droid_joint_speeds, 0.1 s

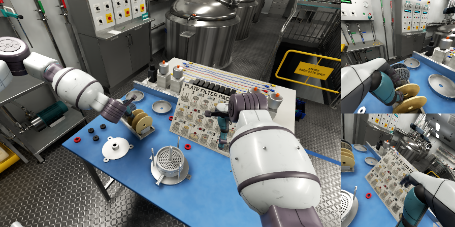R joints 137 72 -103 99 92 -58 7, 757 -431 250, 1 -1 -100, 94 35 0, 119, tips 21 -28 143, 30 144 145, 6 144 146. L joints 130 24 -115 112 56 -96 172, 752 49 114, 48 -15 -87, -31 -95 -1, 17, tips 21 -39 154, 29 -77 155, 6 -77 155. Torso joints 437. Base. Camera 243 -471 773, 65 34 -68, 48 -88 2

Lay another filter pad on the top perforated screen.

[0.00, 0.00, 0.00, -0.01, 0.00, 0.00, 0.00, 0.00, 0.000, 0.000, 0.000, 0.000, 0.000, 0.000, 0.000, 0.000, 0.000, -0.01, -0.01, 0.00, -0.02, -0.01, 0.01, 0.00, 0.86, 0.000, 0.000, 0.000, 0.000, 0.000, 0.000, 0.000, 0.000, 0.000, 0.000, 0.000, 0.000, 0.00]
